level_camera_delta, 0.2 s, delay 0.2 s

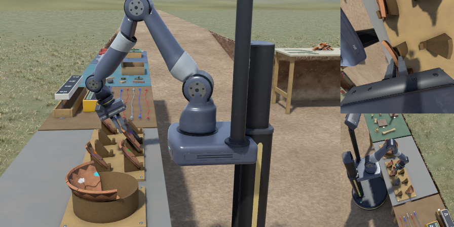R -196 504 1467, 44 90 4, -90 44 -7, 9. Base. Camera 623, 0 29 96, 100 0 0

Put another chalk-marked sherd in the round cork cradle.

R497430464500532500492 B500500500
